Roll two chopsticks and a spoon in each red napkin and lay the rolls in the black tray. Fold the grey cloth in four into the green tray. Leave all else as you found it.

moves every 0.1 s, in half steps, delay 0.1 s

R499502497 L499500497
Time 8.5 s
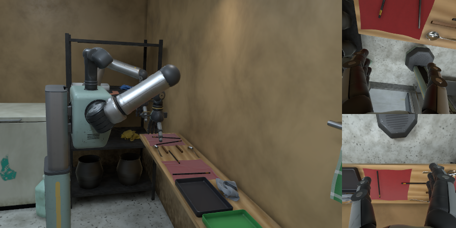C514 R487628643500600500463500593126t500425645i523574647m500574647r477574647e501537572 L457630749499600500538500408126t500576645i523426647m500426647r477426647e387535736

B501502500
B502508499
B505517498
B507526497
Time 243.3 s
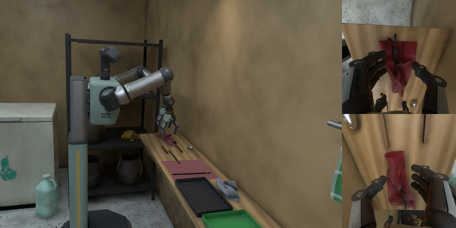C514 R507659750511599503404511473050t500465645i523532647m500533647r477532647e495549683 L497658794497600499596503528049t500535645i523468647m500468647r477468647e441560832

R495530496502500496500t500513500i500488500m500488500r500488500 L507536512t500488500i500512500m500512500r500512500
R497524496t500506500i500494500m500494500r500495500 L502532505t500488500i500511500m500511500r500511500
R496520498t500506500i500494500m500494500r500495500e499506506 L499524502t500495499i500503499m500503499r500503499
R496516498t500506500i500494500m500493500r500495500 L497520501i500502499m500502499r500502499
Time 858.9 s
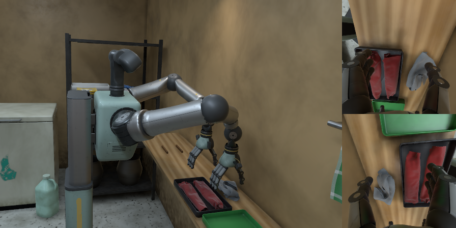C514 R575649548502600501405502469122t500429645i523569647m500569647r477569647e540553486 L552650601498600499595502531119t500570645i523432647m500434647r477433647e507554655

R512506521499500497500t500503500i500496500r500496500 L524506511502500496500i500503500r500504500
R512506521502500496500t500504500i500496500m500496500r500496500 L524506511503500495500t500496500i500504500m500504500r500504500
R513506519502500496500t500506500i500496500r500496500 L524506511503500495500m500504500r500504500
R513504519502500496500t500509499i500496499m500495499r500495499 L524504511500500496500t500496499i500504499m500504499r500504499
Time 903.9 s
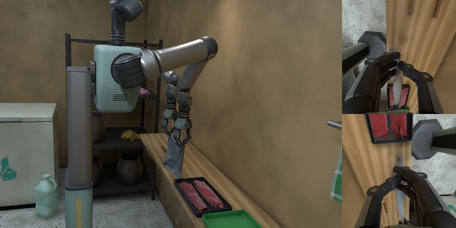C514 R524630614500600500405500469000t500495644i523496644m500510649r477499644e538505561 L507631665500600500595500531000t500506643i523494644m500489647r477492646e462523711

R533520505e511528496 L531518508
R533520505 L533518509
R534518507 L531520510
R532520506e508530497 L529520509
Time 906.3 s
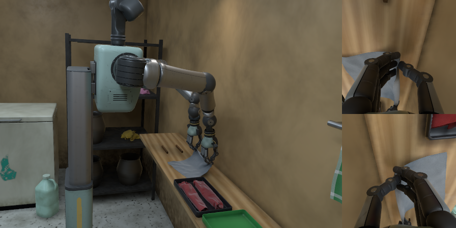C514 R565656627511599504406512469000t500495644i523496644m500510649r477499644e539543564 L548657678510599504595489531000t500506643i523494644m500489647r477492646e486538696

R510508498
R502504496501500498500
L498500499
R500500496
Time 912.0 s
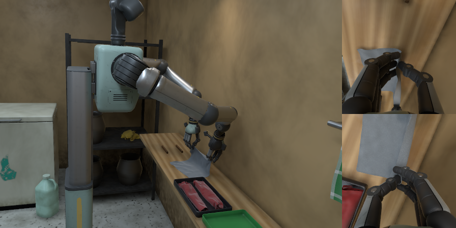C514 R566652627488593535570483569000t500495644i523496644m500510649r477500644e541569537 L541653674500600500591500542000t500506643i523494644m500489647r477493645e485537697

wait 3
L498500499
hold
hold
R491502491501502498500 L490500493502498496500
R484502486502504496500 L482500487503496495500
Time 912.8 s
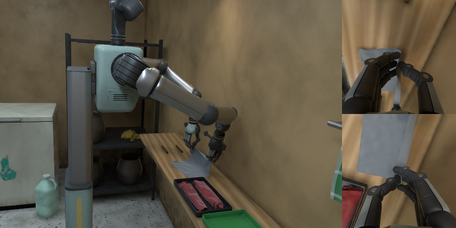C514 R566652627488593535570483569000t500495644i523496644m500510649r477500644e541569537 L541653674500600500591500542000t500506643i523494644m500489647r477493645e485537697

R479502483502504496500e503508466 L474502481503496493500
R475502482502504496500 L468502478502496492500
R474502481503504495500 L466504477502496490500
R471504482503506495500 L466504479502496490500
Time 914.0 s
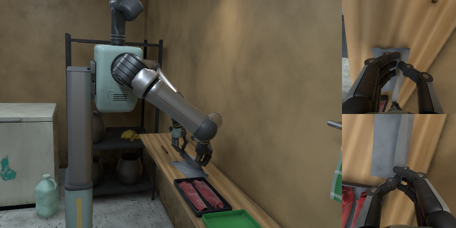C514 R551655617503591540574470561000t500495644i523496644m500510649r477500644e537580515 L524656663521598507585478549000t500506643i523494644m500489647r477493645e472540705

R477518487504504491500 L477518487503498488500
R479518488503504493500 L479518488502500490500e480524506
R483518490503502493500 L481520489502500490500e477528507
R485518490503502493500 L485518490502500490500e478526505
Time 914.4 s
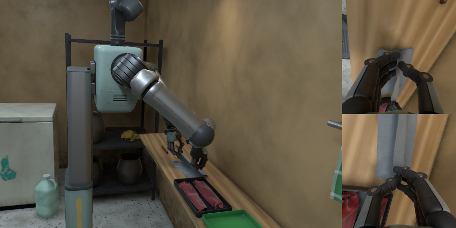C514 R546660615511590543574464557000t500495644i523496644m500510649r477500644e534584508 L519661660529595510582470549000t500506643i523494644m500489647r477493645e468546707

R486520491503502493500 L486518491502500492500e484522501
R488520492503502493500 L486520491503500493500
R488520492503502495500 L486522493503500493500
R488520492503502495500 L488520492501500494500
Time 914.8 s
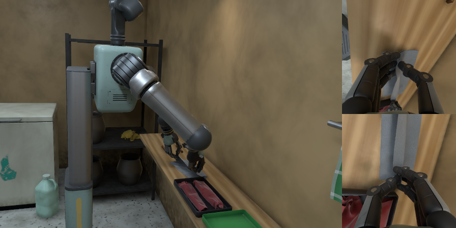C514 R544663613516588544572459556000t500495644i523496644m500510649r477500644e532586505 L517664659534593512580464548000t500506643i523494644m500489647r477493645e466550707

R490518493503502495500 L489518495501500494500
R490516493503502495500 L489518495503500495500e484520501
R490516493 L489516495503500495500e482522500
R491514496502502496500 L491512496e481518502
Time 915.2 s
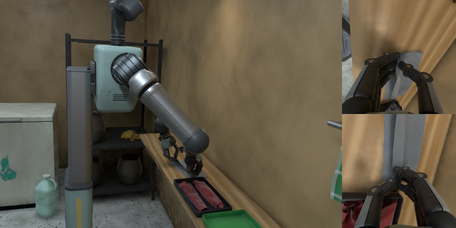C514 R542667612520587546572456554000t500495644i523496644m500510649r477500644e529588503 L515668658538592513579460547000t500506643i523494644m500489647r477493645e463554707

L495508497e488510503
L498502499499500497500e495500502
hold
hold
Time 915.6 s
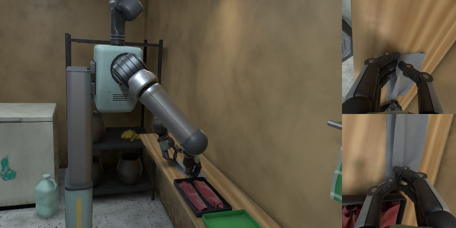C514 R541669612521586546571454553000t500495644i523496644m500510649r477500644e528589502 L514670657540591513578459547000t500506643i523494644m500489647r477493645e461556707

hold
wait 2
R500502500
hold
hold
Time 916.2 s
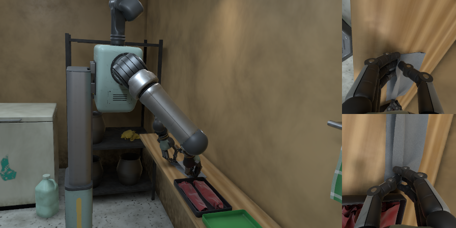C514 R541669612521586546571454553000t500495644i523496644m500510649r477500644e528589502 L514670657540591513578459547000t500506643i523494644m500489647r477493645e461556707

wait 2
R496502498 L496502498
R493502497 L495504497t500495498
R493502497t500504498i500503501m500491496r500503501 L493504497t500497499i500499501m500505498r500499500
R495502496t500501500i500506502m500493497r500504502 Lt500503501i500496502m500502499r500497501
R495502496t500494501i500512502m500499497r500509502 L496500498t500507502i500494502m500499499r500495501
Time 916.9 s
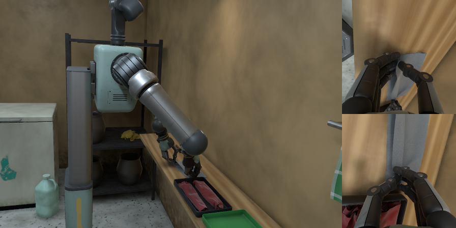C514 R541669612521586546571454553000t500495644i523497644m500510649r477500645e528589502 L513670657540591513578459547000t500506643i523494645m500489647r477493645e461556707

Rt500497501i500507502m500495498r500505502 L496500498i500496501m500500499
R496500498t500494501i500508501m500498497r500506501 L495498497t500508502i500495501m500497500r500495501
R495498496i500503500m500498498r500502500 Lt500504501i500498501m500498501r500498501
Rt500493500i500505500m500502498r500505500 L497498496t500505500i500496500m500496500r500496500
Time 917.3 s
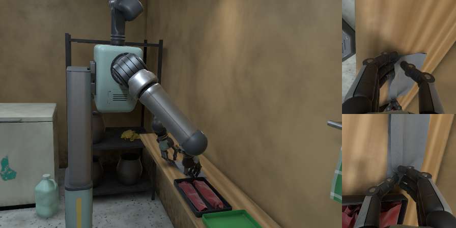C514 R540669611521586546571454553000t500491645i523506647m500509647r477507647e528589501 L512670657540591513578459547007t500513645i523488647m500488646r477488646e460556708

R497500496t500498500i500502500m500501500r500501500 L497498496t500502500i500499500m500498500r500499500
R495498497t500497500i500504500m500505501r500504500 L495498496t500504500i500496500m500496500r500496500
R495498497t500499500i500502500m500503501r500502500 L495498497t500501500i500498500m500499500r500499500
R493496497t500496500i500505500m500506501r500505500 L491498496t500504500i500496500m500496500r500496500
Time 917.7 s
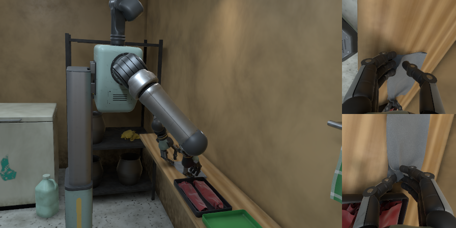C514 R539668611521586546571454553006t500486645i523510646m500510646r477510647e528589501 L512669656540591513578459547014t500517645i523485647m500485647r477485647e460556708

R490494493t500499500i500502500m500502500r500502500 L489496495t500501500i500499500m500499500r500499500
R488492492t500496500i500504500m500504500r500504500e505492494 L487494494t500503500i500497500m500497500r500497500
R488490492t500499500i500501500m500501500r500501500 L487490494i500499500m500499500r500499500
R489488495t500496500i500504500m500504500r500504500 L489488495t500503500i500497500m500497500r500498500
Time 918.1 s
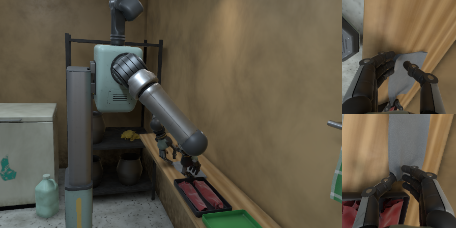C514 R537666610521586546571454553014t500483645i523515646m500515647r477515647e528588499 L510668655540591513578459547020t500519645i523482647m500482647r477482647e459555708

R492486494t500499500i500501500m500501500r500501500 L493486497t500501500i500499500m500499500
R497478496495496502500t500496500i500504500m500504500r500504500 L496480498500500504500t500502500i500498500m500498500r500497500
R501472498491494505500t500499499i500501500m500501500r500501500 L498472504498500510500r500498500
R502464501486490507500t500496499i500504500m500504500r500504500 L500464509494500517500t500503500i500498500m500498500r500498500
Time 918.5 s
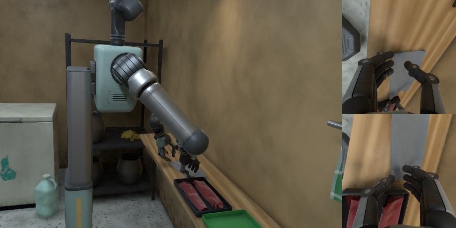C514 R536663609520587545571455554018t500481645i523517646m500517647r477517647e529587499 L508664655539591513578460547023t500521645i523480647m500480647r477480647e458554709

R504458502479486508500t500499500i500501500m500501500r500501500 L498460514492500521500t500501500
R506460501476482509500t500496500i500504500m500504500r500504500 L496460518493500523500t500502500i500498500m500498500r500498500
R504466500477480507500t500498500i500502500m500502500r500502500 L497464521493500523500r500499500
R505474503480478506500t500496500i500504500m500504500r500504500e537454562 L500472524495502520500t500502500i500498500m500498500r500498500
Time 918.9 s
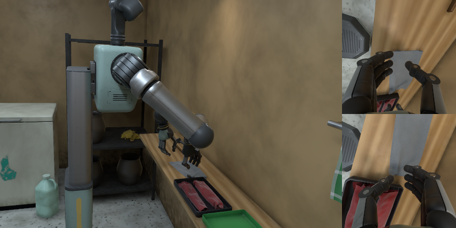C514 R537654609512593535567467566024t500479645i523520646m500520647r477520647e535583509 L508656658526596508583473549027t500523645i523478647m500478647r477478647e459548710

R506482505480476504500t500498500i500501500m500501500r500501500e540442561 L504478529498506519500m500499500r500499500
R508486506481472502500t500497500i500503500m500502500r500503500e534442563 L509484537499512517500t500502500i500498500m500498500r500498500
R509488509481470502500i500501500r500501500e530442563 L513484542497516516500t500501500m500499500r500499500
R510488511481470502500t500498500i500502500m500502500r500502500e524442562 L514486544498518514500t500502500m500498500r500498500
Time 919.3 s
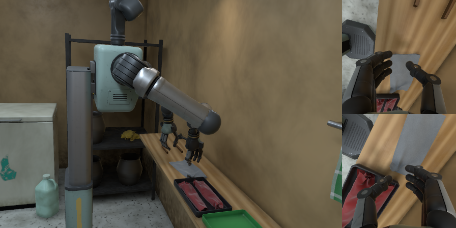C514 R538650610504597522554479582029t500476645i523523647m500523647r477523647e542572521 L509650665512599505588487546031t500525645i523477647m500477647r477477647e459542711

R510490511484470501500e518444560 L516488545498518514500t500501500m500499500r500499500
R508492511488474503500t500499500i500502500m500502500r500502500e514448551 L514490540497516512500t500502500i500499500m500499500r500499500
R507494508490478502500t500499500e508456544 L510492529498512508500t500501500m500499500
R504496502495488502500e503474526 L504496515500506504500
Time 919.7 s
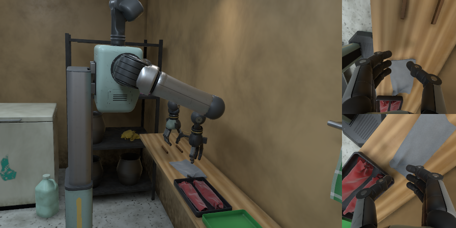C514 R541647612498600510533492594034t500474645i523525647m500525647r477525647e547558536 L512647676502600500594498533034t500527645i523475647m500475647r477475647e459538712

R499500497
R499502497500500500500 L499500497
hold
R499500497 L499500497500502500500
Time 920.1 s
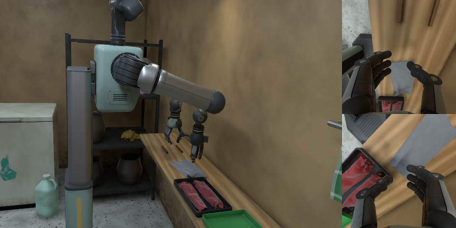C514 R541647613497600508530493595035t500473645i523526647m500526647r477526647e547557537 L513647677500600500595500531035t500527645i523475647m500475647r477475647e460537712

R500500491500496500500 L500504496500508500500
R503500484501494498500t500499500e508484488 L503506493500516500500m500501500
R504500478501492498500e510476487 L505508489500522500500
R505498476498492499500e509478486 L506508487500526500500
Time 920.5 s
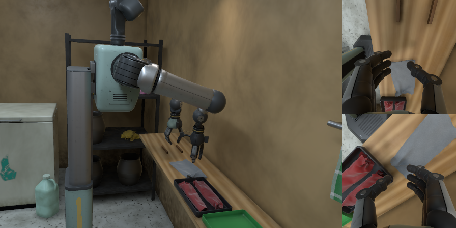C514 R542647611498600508527493596035t500473645i523526647m500526647r477526647e548554534 L513648676500600500597500523035t500527645i523475647m500475647r477475647e461538711

R506498474498492499500e508480488 L504508486501528498500
R506498474498490499500e508480484 L506508487501530498500t500499500i500501500r500501500
R507498472498488499500e508482479 L506510487500534500500
R509496471500488500500 L507512486500534500500
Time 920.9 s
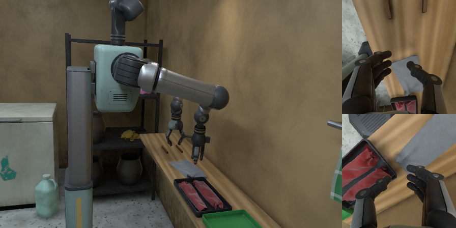C514 R543646606498600506521494598035t500472645i523526647m500526647r477526647e549551532 L515649674500600500600500504034t500527645i523475647m500475647r477475647e463538710

R508498469500488500500 L508512484500536500500
R507498466499488497500 L508510484501536498500
R507496466499488497500 L507510486501536498500e520498490
R510496465498488499500i500501500m500501500r500501500 L505512485502536501500e523498489
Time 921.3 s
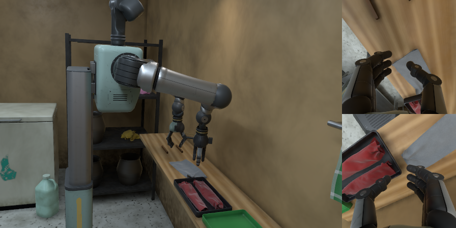C514 R546645600498600506511494599035t500472645i523526647m500526647r477526647e551549526 L517651671500600500597499477033t500526645i523476647m500475647r477476647e467539708

R510498465498486499500 L507512486500536500500e524498487
R510498465498486499500 L507512486500536500500t500499500i500501500m500501500r500501500
R508496464498486499500 L506512487501534498500
R509496462498486499500 L507514486501530498500
